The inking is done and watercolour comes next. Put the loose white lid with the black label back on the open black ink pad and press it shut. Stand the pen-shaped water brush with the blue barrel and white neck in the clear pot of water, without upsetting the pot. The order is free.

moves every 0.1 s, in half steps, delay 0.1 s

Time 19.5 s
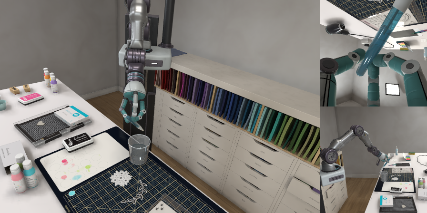C529 R486597402505562422595474485007t500482623i505503618m495503618e480516481

R536480489475464537500
R530484490480472530500
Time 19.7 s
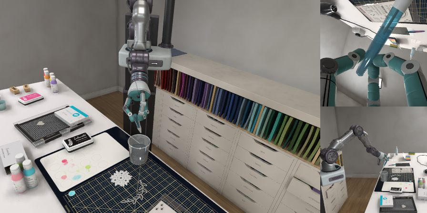C529 R490595400507556417599488500007t500482623i505503618m495503618e482516481

R519488495487482520500t500512495i497498498m503498498
hold
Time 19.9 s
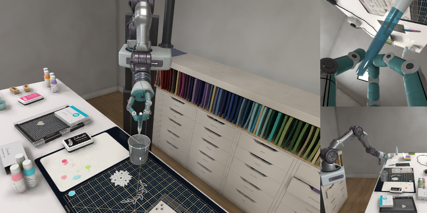C529 R493593399509551415600498509007t500482623i505503618m495503618e483517481

hold
hold
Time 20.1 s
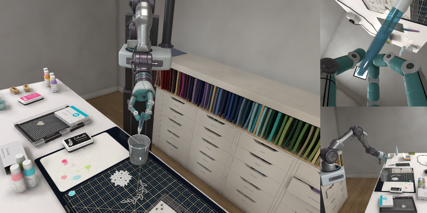C529 R493593399510550414599500511008t500481623i506503618m494503618e484517481

hold
hold
R495498503
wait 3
R495528507
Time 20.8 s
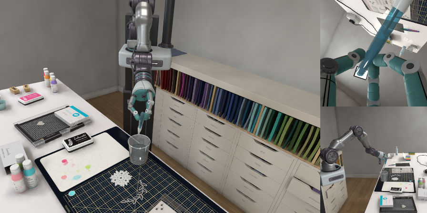C529 R493593399510550414599500511008t500481623i506503618m494503618e484517481

R494558513498500500500
R496580518
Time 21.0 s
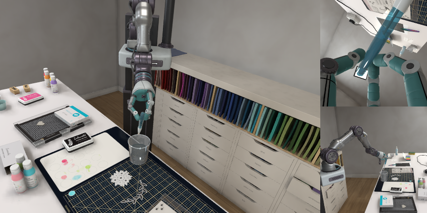C529 R493594399510550414599500511008t500481623i506503618m494503618e484518480

R495582520498500500500
R496572518
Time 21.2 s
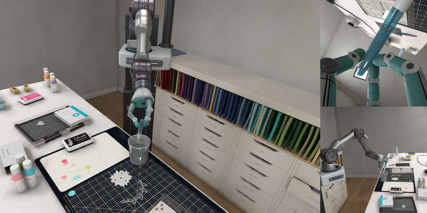C529 R493602401510550414599500511008t500481623i506503618m494503618e484524478

R496560516
R496546512
